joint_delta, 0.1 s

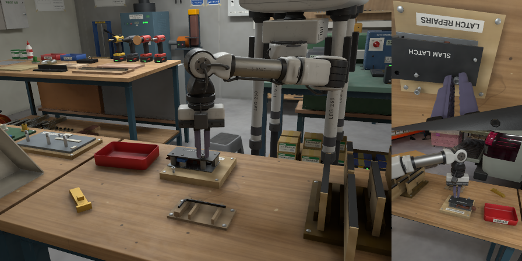R joints -38 97 83 85 83 98 105, 807 -50 66, 0 0 -100, -46 89 0, 9. Torso joints 586. Base. Camera 1494 338 404, -81 -48 -33, -50 87 -4

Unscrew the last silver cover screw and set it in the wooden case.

R497512513504492487174497 B500500500
